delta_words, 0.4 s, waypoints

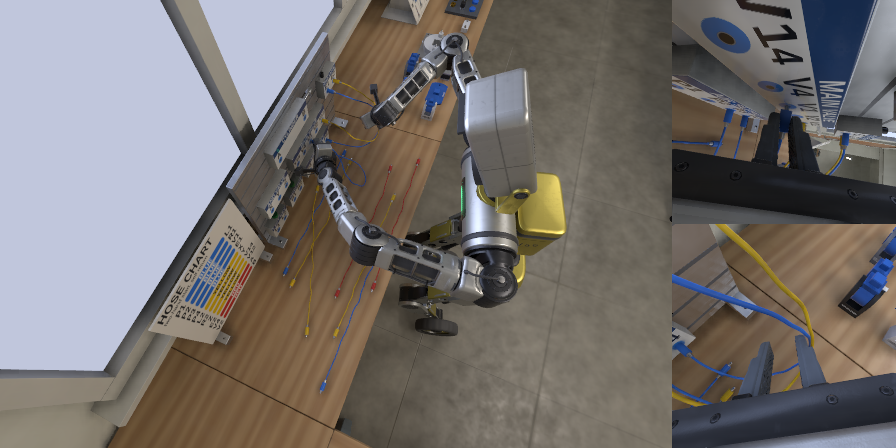R 73 986 873, -15 75 64, 88 -20 44, 27. L -126 958 733, -26 33 91, 17 -91 38, 12. Base. Camera 1155, -5 91 41, 100 6 0

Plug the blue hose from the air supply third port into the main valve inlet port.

R left 1 down 1 away 1 tipaway 0 L left 4 up 1 near 1 ccw 2 tipleft 1 close 11 B500500500
